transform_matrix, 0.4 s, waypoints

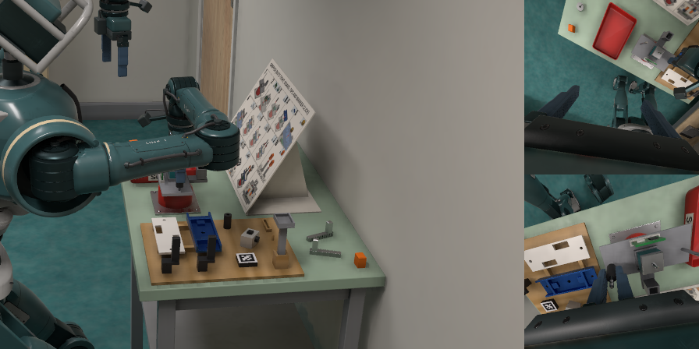R 411 63 99, 0 0 -100, 28 96 0, 16. L 325 280 311, -1 0 -100, -1 -100 0, 110. Base. Camera -293 -1592 930, 44 80 -41, 89 -46 7
right matrix: -0.961 0.277 0.001 0.411 0.277 0.961 -0.002 0.063 -0.001 -0.002 -1.000 0.099; gripper: 0.016
left matrix: 1.000 -0.008 -0.008 0.325 -0.008 -1.000 0.000 0.280 -0.008 0.000 -1.000 0.311; gripper: 0.110
base: 0.000 0.000 0.000

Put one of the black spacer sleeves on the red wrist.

right matrix: -0.961 0.277 0.000 0.411 0.277 0.961 -0.002 0.063 -0.001 -0.002 -1.000 0.089; gripper: 0.000
